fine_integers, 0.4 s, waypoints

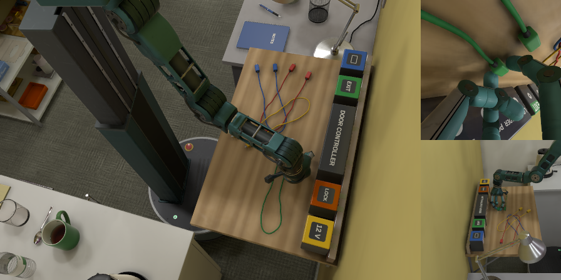R 496 -104 12, 16 61 -77, -6 79 61, 25, tips 0 29 106, 27 16 155, 1 -1 144. Base. Camera 467 -626 1207, -21 41 -89, 98 15 -16
49557,-10377,1198,-73,28032,9691,2453,0,2921,10635,2695,1556,15528,118,-68,14431,0,0,0

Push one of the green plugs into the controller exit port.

49692,-10312,948,-68,28002,9615,3454,0,2921,10435,3295,1956,15328,-774,427,14820,-7,0,-2
